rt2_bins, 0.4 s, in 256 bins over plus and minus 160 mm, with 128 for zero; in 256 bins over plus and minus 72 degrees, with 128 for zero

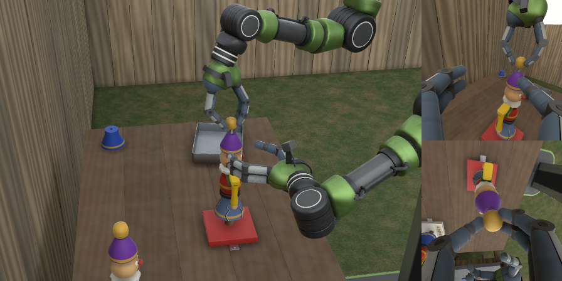R 560 -4 336, -17 14 -97, -96 -23 14, 19, tips 0 -18 145, 12 18 146, -12 17 146. L 549 133 328, 62 -79 0, -79 -62 0, 75, tips 0 47 146, 12 -45 147, -12 -45 147. Base. Camera 788 1139 991, -13 -84 -52, -99 15 0

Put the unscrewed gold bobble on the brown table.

0 116 80 124 128 128 116 247 128 128 128 128 128 128 128 128 128 128 128 128 128 128 128 102 128 128 128 128 128 128 128 128 128 128 128 128
